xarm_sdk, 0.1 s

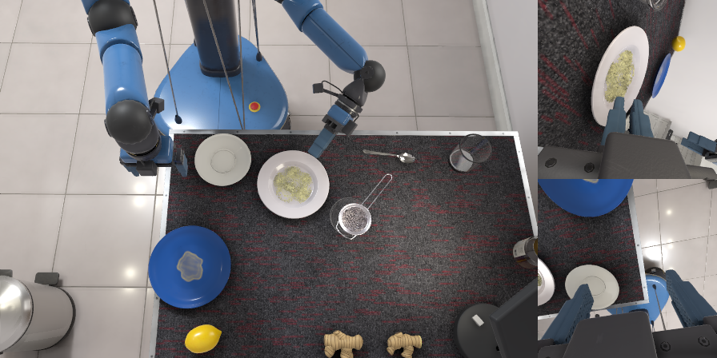R 620 -35 194, 0 0 -100, 0 -100 0, 94. L 522 322 70, 68 -55 -49, 38 -31 87, 10. Camera 954 200 1076, -33 0 -94, 0 100 0
right.set_servo_cartesian([619.9, -34.7, 194.5, -180.0, 0.0, 0.0])
right.set_gripper_position(850)
left.set_servo_cartesian([522.0, 321.9, 70.1, 119.1, 0.0, 50.8])
left.set_gripper_position(90)

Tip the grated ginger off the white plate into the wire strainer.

right.set_servo_cartesian([620.0, -34.5, 194.3, -180.0, 0.0, 0.0])
left.set_servo_cartesian([497.7, 343.2, 60.4, 112.0, -0.1, 50.3])
left.set_gripper_position(271)
